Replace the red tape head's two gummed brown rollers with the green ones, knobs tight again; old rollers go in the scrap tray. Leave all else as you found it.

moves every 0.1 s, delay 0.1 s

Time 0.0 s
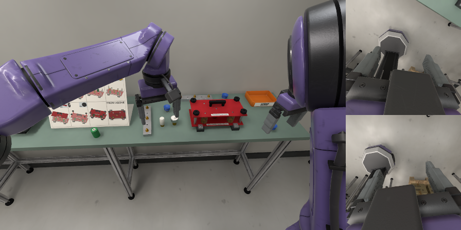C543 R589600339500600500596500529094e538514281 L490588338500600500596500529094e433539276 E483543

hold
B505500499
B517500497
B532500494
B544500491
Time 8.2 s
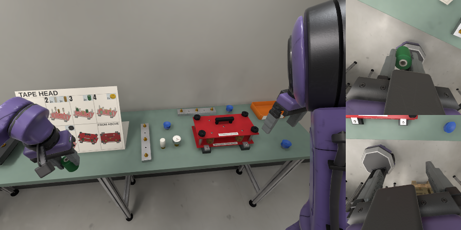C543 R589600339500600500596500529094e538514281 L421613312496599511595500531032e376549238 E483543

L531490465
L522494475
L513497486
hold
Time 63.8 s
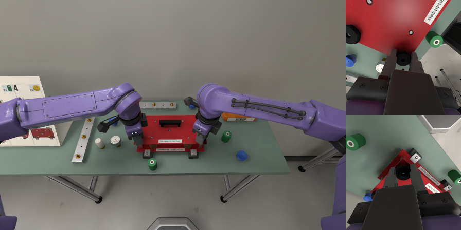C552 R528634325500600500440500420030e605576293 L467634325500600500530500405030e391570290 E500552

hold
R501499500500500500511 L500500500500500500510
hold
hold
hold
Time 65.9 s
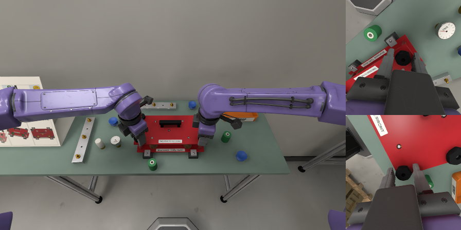C552 R528635325500600500528500596041e602557292 L467635325500600500437500578040e393560290 E500552

R500499500500577500500 L500499500500577500500
R500499500500577500500e490479498 L500500500500577500500
R500499500500577500500 L500500500500577500500
R500500500500577500500e488477497 L500500500500577500500
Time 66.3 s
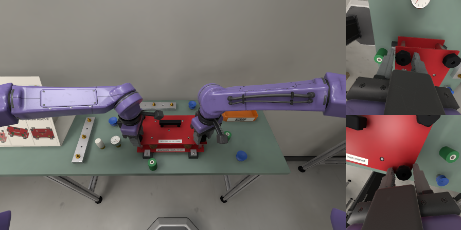C552 R528635325500600500592500539041e599549292 L467635325500600500522500598040e394556290 E500552

R500500500500577501500 L500500500500577500500
R500500500500577501500e485476495 L500500500500577500500
R500499500500577500500e483475494 L500499500500577500500
R500499500500576500500 L500500499499577500500
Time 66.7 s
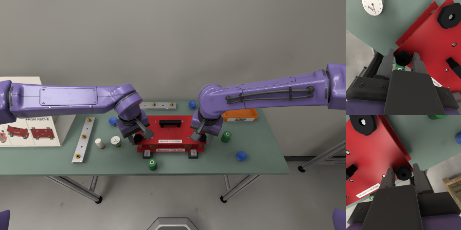C552 R528635325500600500588500452041e594541290 L467635325500600501590500544040e395553290 E500552

R500499500500572500500e479475494 L500499500500573500500
R500499500500552500500 L500500500500552500500
R500500500500529500460 L500500500500528500460
hold
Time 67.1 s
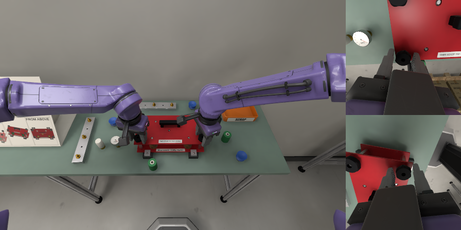C552 R528635325500600500532500405041e587533289 L467635325500600500596500471040e396551290 E500552

hold
hold
R501500500500495500500 L500500500500496500500
R501500500500475500500e510510502 L500500500500475500500
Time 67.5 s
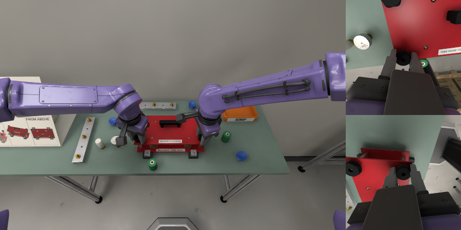C552 R528635325500600500527500404030e586532288 L467635325500600500594500467031e396551290 E500552

R501500500500451500500 L500500500500451500500
R501500500500433500500e522525506 L500500500500433500500
R501500500500426500500 L500500500500426500500
R500500500500424500500e521529506 L500500500500424500500e497509501
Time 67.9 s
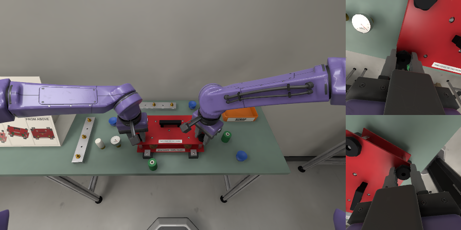C552 R528635325500600500573500432030e590536289 L467635325500600500598500521031e396552290 E500552

R500500501500423500500 L500499500500423500500
R500500501500423500500e516527504 L500499500500423500500
R500500501500423500500 L500499500500423500500
R500500501500423500500e513525503 L500499500500423500500
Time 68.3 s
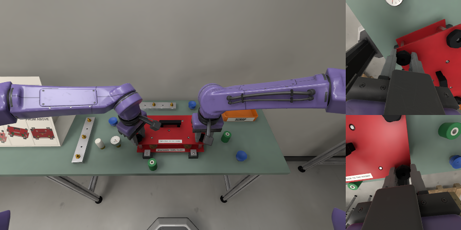C552 R528634325500600500599500514030e596545291 L467635325500600500545500589031e395555290 E500552

R500500501500423500500 L500499500500423500500
R500500501500423500500e510524503 L500499500500423500500
R499500501500423500500 L500499500500423500500
R499500500500423500500e508524502 L500499500500423500500
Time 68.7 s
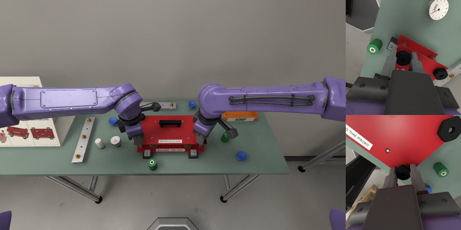C552 R528635325500600500551500586030e600553292 L467635325500600500459500591031e394557290 E500552

R499500500500423500500 L500499500500423500500
R499500500500423500500e506521501 L500499499500423500500
R499500500500423500500 L500499499500423500500e496513500
R499500500500423500500 L500499499500423500500
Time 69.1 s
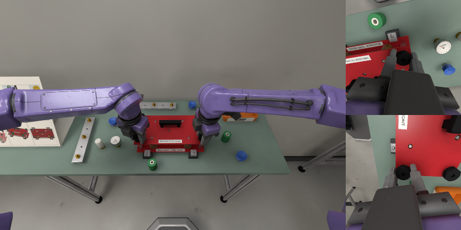C552 R528634325500600500465500594030e603560292 L467635325500600500403500526031e393560290 E500552

R499500500500423500500e503520501 L500499499500423500500
R499500499500423500500 L500499499500423500500
R500500499500423500500e503521500 L500499499500423500500
R500500499500423500500 L501499499500423500500
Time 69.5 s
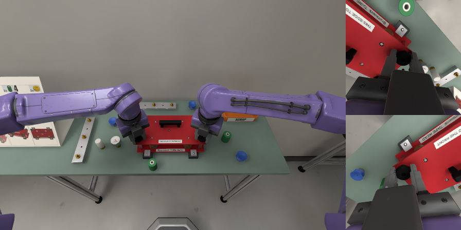C552 R528634325500600500402500521030e604568292 L467634325500600500426500432031e392565290 E500552

R500500499500423500500e502520500 L501499500500423500500
R500500499500423500500 L501499500500423500500
R500500499500427500500e501518499 L501499500500427500500e499508500
R500500499500448500500 L501499500500447500500e499510500
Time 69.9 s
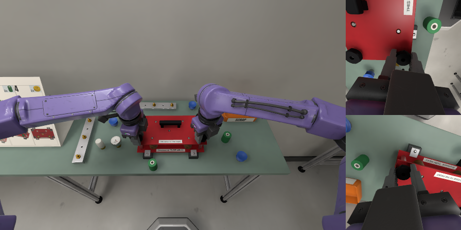C552 R528635325500600500422500437030e605575292 L467635325500600500506500400031e391569290 E500552

R501500499500472500500 L500500500500471500500
hold
R501500499500497500500
hold
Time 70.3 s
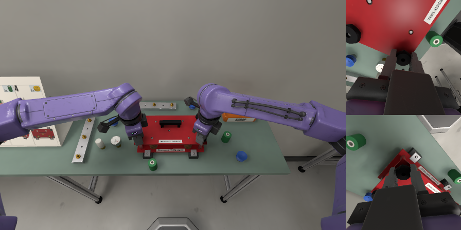C552 R528635325500600500440500420030e605576292 L467635325500600500530500405031e391571290 E500552

hold
hold
R501500500
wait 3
R501500500500500500510 L501500500500500500510
hold
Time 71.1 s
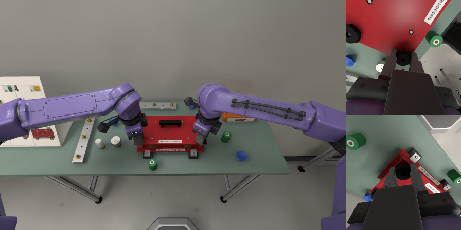C552 R528635325500600500440500420030e605577292 L467635325500600500530500405031e391571290 E500552

hold
hold
R499499500500510500500 L500499499500509500500
R500500499500533500500 L500499499500532500500
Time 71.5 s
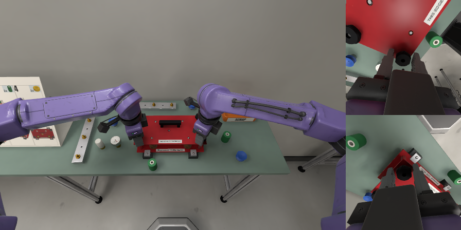C552 R528635325500600500440500420040e605576292 L467635325500600500530500405041e391571290 E500552

R500500499500555500500e500487501 L500499500500555500500
R501500499500570500500 L500500500500570500500
R500500500500575500500e498485501 L500500500500575500500
R500500500500577500500 L500500500500576500500
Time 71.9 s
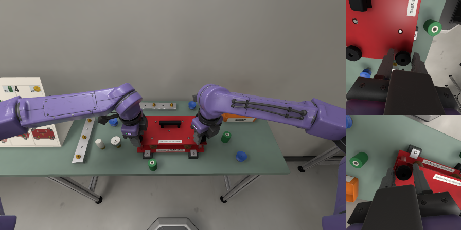C552 R528635325500600500409500459040e605573292 L467635325500600500481500402041e391568291 E500552

R500500500500577500500e498483500 L500500500500577500500
R500499500500577500500 L500500500500577500500
R500499500500577500500e497483500 L500499500500577500500
R500499500500577500500 L500499500500577499500
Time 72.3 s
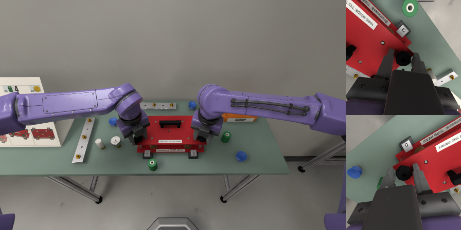C552 R528635325500600500411500545040e604567293 L467635325500600500412500453041e392564291 E500552

R500500500499577500500e496483500 L500500500500577499500
R500500500499577500500 L500500500500577499500
R500500500500577500500e495481499 L499500500500577500500
R500499500500577500500 L500499500500577500500
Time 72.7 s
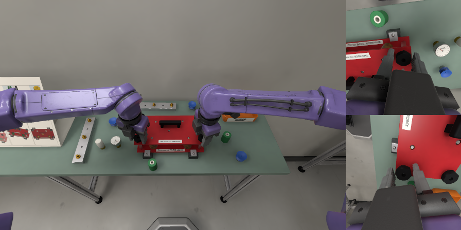C552 R528635325500600500479500598040e603561293 L467635325500600500408500539041e393560291 E500552

R500499499500577500500e494480498 L500500500500577500500
R500499499500577500500 L500500500500577500500
R500500500500577500500e492480498 L500500500500577500500
R500500500500576500500 L500500500500577500500
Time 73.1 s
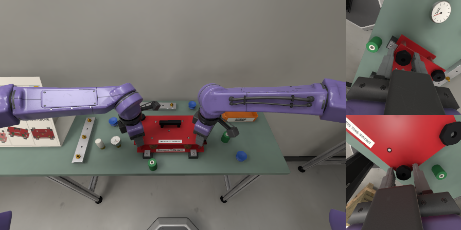C552 R528635325500600500572500570040e600551292 L467635325500600500484500599041e395556290 E500552

R500500500500576500500e489479497 L500499500500577499500e501495500
R500500500500577500500 L500499499500577500500
R500500500500577500500e487477496 L500500500500577500500
R500499500500577500500 L500500500500577500500
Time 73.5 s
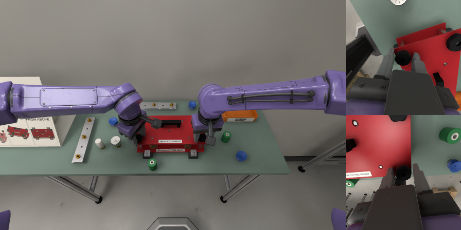C552 R528635325500600500600500500040e597546291 L467635325500600500558500581041e395555290 E500552

R500499500500577501500e485475494 L500500500500577500500
R500499500500577501500 L500500500500577500500
R500500500500568500500e482477494 L500499500500568500500
R500500500500545500500 L500500499500545500500
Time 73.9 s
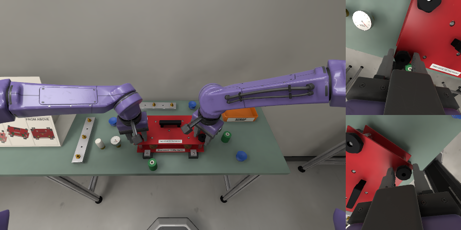C552 R528635325500600500562500422040e591537290 L467635325500600501600500506041e396552290 E500552

R500500500500522500460 L500500500500522500460
hold
hold
hold
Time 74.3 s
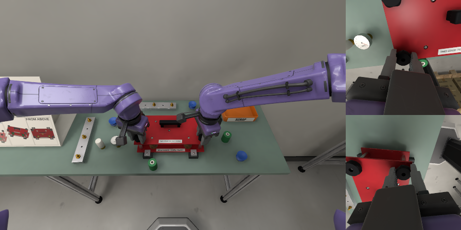C552 R528634325500600500527500404031e588533289 L467634325500600500594500467030e396551290 E500552

R500500500500490500500 L500500500500490500500
R500500500500467500500e511512503 L500500500500468500500
R500500500500445500500 L500500500500445500500
R500500500500431500500e521525506 L500499500500431500500
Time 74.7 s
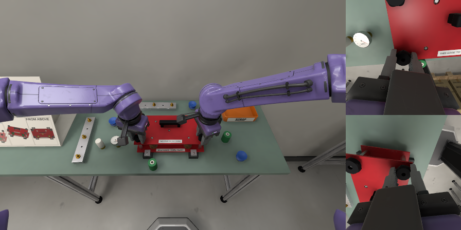C552 R528634325500600500539500408030e589534289 L467634325500600500598500478030e396551290 E500552

R500500500500425500500 L500499500500425500500
R500500500500424500500e519528505 L500499500499423500500e498509502
R500500500500423500500 L500499500500423500500
R500500500500423500500e515527504 L500499500500423500500
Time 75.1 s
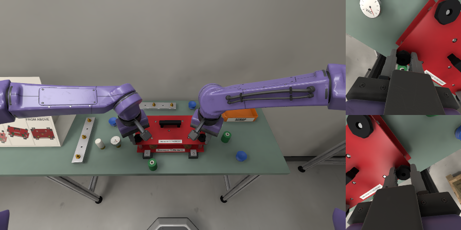C552 R528635325500600500594500466030e595543291 L467635325500600501582500557030e395553290 E500552

R500500500500423500500 L500499500500423500500
R500500500500423500500e512525503 L500499500500423500500
R500500500500423500500 L500499500500423500500
R500500500500423500500e509523502 L500499500500423500500
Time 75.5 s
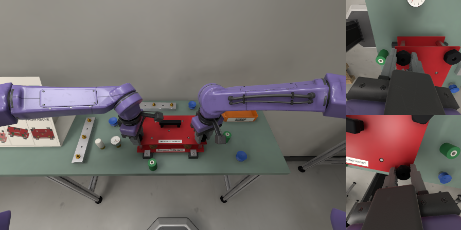C552 R528634325500600500585500552030e599551292 L467635325500600500507500600030e394556290 E500552

R500500500500423500500 L500499500500423500500
R500500500500423500500e508523501 L500499500500422500500
R500500500500423500500 L500499499500423500500
R500500500500423500500e505520501 L500499499500423500500
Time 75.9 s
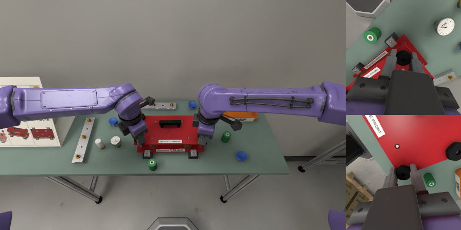C552 R528634325500600500513500599030e602558292 L467635325500600500427500568030e394559290 E500552

R500500500500423500500 L500499499500423500500
R500500500500423500500e504520500 L500499499500423500500e496513500
R500500500500423500500 L500499499500423500500
R500500500500423500500e504522500 L501499499500423500500
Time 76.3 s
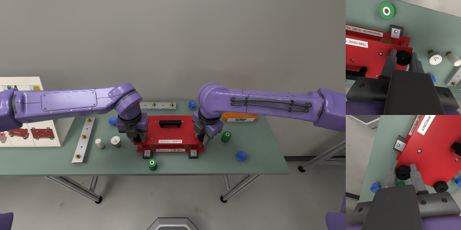C552 R528634325500600500431500572030e604564292 L467634325500600500401500486030e393562290 E500552

R500500499500423500500 L501499499500423500500
R500500499500423500500e502520500 L501499499500423500500
R500500499500423500500 L501499499500423500500
R500500499500423500500e501518499 L501499500500423500500e499508500
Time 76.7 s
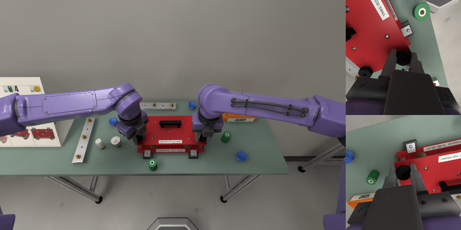C552 R528635325500600500400500491030e605571292 L467635325500600500449500414030e392566290 E500552

R500500499500433500500 L501499500500432500500e499512500
R501500500500455500500 L501499500500455500500
hold
hold
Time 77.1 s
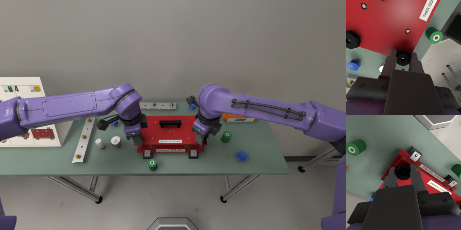C552 R528634325500600500435500424030e605576292 L467634325500600500524500403030e391570290 E500552

R501500500 L501500500500498500500
hold
hold
R501500500500500500510 L501500500500500500511
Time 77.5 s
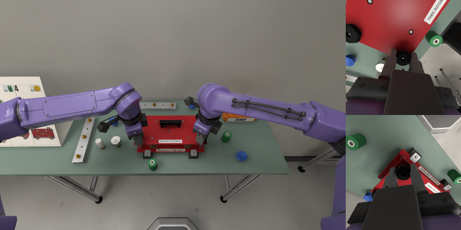C552 R528634325500600500440500420030e605577292 L467634325500600500530500405030e391570290 E500552

hold
hold
hold
R499499499500502500500 L499500500500501500500
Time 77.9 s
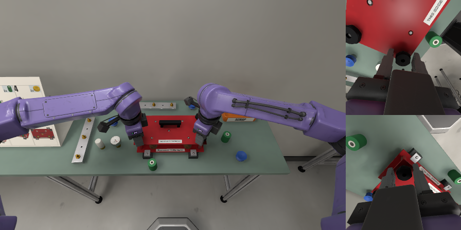C552 R528634325500600500440500420040e605577292 L467634325500600500530500405041e391570290 E500552

R499499499500520500500 L499500500500520500500
R500500500500544500500e500489501 L500499500500544500500
R500500500500564500500 L500499500500564500500
R500500500500573500500e498483501 L500499499500573500500
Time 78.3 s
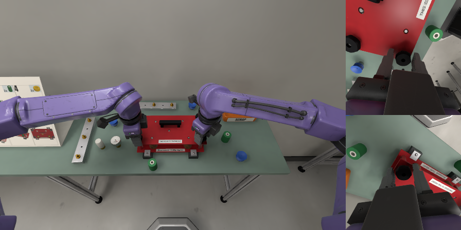C552 R528634325500600500419500441040e605575292 L467634325500600500502500400041e391569290 E500552

R500499500500576500500 L500500499501576500500
R500499500500577500500e499485500 L500500499500577500500
R500500500500577500500 L500500500500577500500
R500500499500577500500 L500499500500577500500
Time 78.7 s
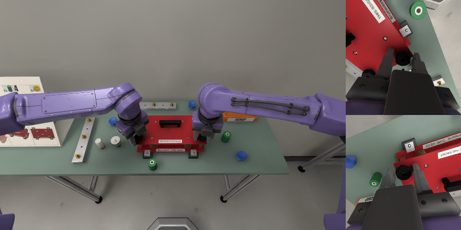C552 R528634325500600500403500524040e605569293 L467634325500600500424500434041e392565290 E500552

R500500500500577500500e497483500 L500500500500577500500
R500499500500577500500 L500500500500577500500
R500500500500577500500 L500500500500577499500e503492500
R500499500500577500500 L500499500500577499500
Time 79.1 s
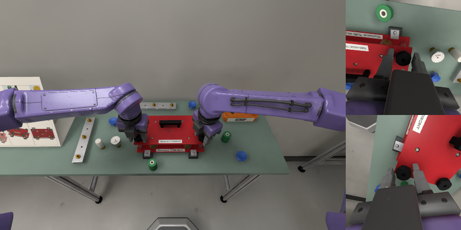C552 R528634325500600500468500595040e603562293 L467634325500600500404500529041e393560291 E500552

R500500500500577500500e495481499 L500499500500577500500
R500499500500577500500 L500500500500577500500
R500500499500577500500e494481498 L500500500500577500500
R500500500500577500500 L500500500500577500500
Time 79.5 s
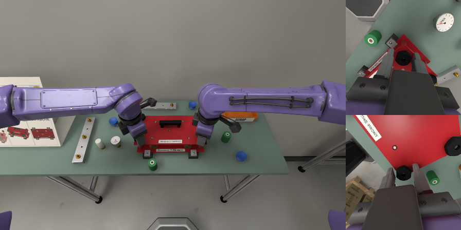C552 R528634325500600500554500584040e601555292 L467634325500600500462500593041e394557290 E500552

R500500500500577500500e493479497 L500499500500577500500
R500499500500576500500 L500500500500577500500
R500499500500576500500e490478497 L500500500500577500500
R500499500500577500500 L500500500500577500500e502496500
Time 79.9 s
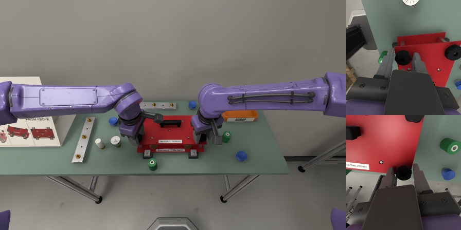C552 R528634325500600500598500522040e599549292 L467634325500600500538500592041e395555290 E500552

R500500500500577501500 L500499500500577500500
R500500500500577500500e484474495 L500500499499577500500
R500500500500577500500 L500500500499577500500
R500499500500575500500e480474494 L500500500500575500500
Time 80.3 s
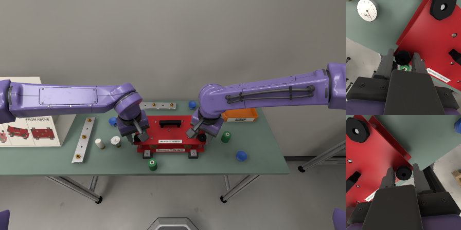C552 R528634325500600500578500438040e594541290 L467634325500600500596500528041e395553290 E500552

R501499500500557500500 L500499500500557500500
R500499500500533500460 L500500500500533500460
L500500500
hold
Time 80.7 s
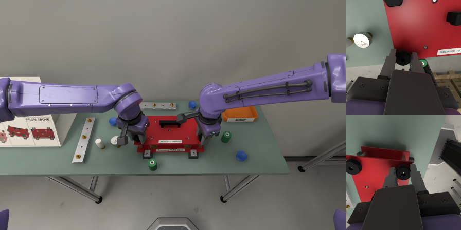C552 R528634325500600500529500404030e588534289 L467634325500600500595500468030e396551290 E500552

hold
R500500500500498500500 L500500500500498500500
R500500500500480500500e508508502 L500500500500480500500
R500500500500456500500 L500500500500456500500
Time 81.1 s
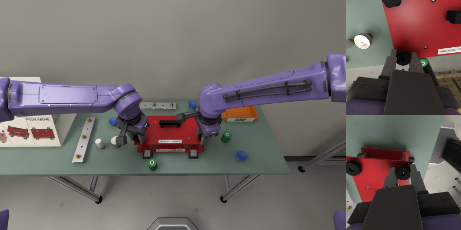C552 R528634325500600500529500404030e588533289 L467634325500600500595500468030e396551290 E500552

R500500500500436500500e520524505 L500500500500436500500
R500500500500427500500 L500500500500427500500
R500500500500424501500e520528505 L500500500500424500500
R500500500500423501500e518527504 L500500500500423500500
